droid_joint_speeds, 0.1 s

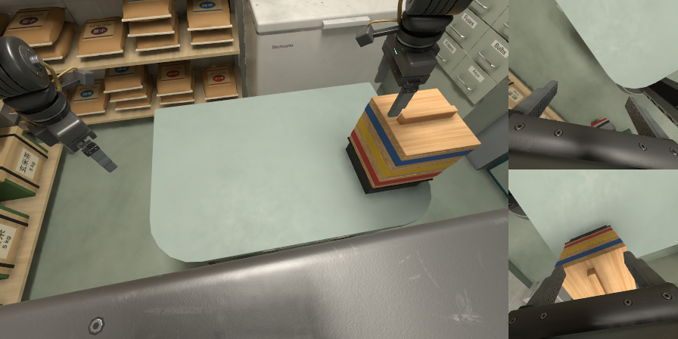R joints 131 45 -130 119 -76 17 75, 456 -375 316, 0 -12 -99, 99 -16 2, 94. L joints 115 40 -117 121 -71 11 118, 460 280 261, 0 -1 -100, -76 -64 0, 109. Torso joints 809. Camera 115 -12 687, 48 -9 -87, -18 -98 0

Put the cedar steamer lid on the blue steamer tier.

[-0.14, -0.23, 0.22, 0.01, 0.10, 0.08, 0.53, 0.12, 0.00, 0.00, 0.00, 0.00, 0.00, 0.00, -0.01, 0.00, 0.000]
